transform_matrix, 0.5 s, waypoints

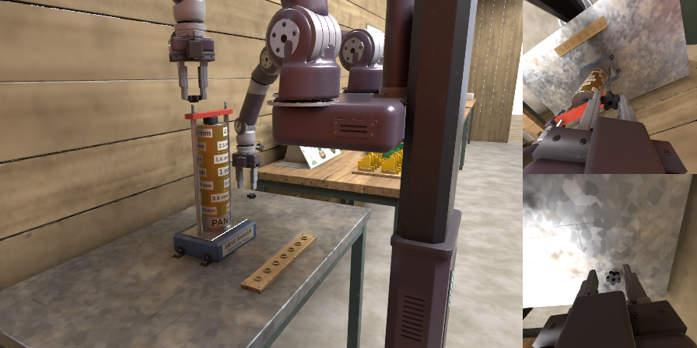R 517 -317 822, -1 0 -100, 100 9 -1, 46. L 361 135 1176, 0 0 -100, 62 79 0, 33. Base. Camera -234 829 1210, 50 -83 -24, -86 -51 -2
right matrix: -0.092 0.996 -0.007 0.517 0.996 0.092 0.004 -0.317 0.004 -0.006 -1.000 0.822; gripper: 0.046
left matrix: -0.788 0.616 -0.004 0.361 0.616 0.788 0.003 0.135 0.005 -0.001 -1.000 1.176; gripper: 0.033
base: 0.000 0.000 0.000

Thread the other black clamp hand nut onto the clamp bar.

right matrix: -0.092 0.996 -0.007 0.518 0.996 0.092 0.004 -0.317 0.005 -0.007 -1.000 0.821
left matrix: -0.788 0.616 -0.004 0.379 0.616 0.788 0.002 0.119 0.004 -0.001 -1.000 1.174; gripper: 0.022
